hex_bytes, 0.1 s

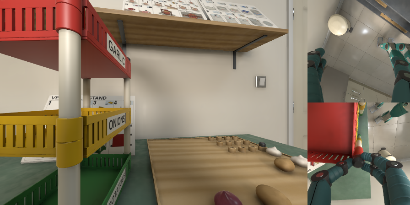R -244 -149 145, -2 100 1, 10 1 -99, 13, tips 0 -18 145, 12 12 145, -12 11 145. L -496 -28 -295, 0 100 0, 81 0 59, 126, tips 0 75 145, 12 -74 147, -12 -74 147. Base. Head -36 0. Camera 1088, 0 0 100, 100 0 0

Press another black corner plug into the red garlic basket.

8057FE7C1800800800FF380080D7FA800800800800800800800800800800800800000800800800800800800800800800800800800800800
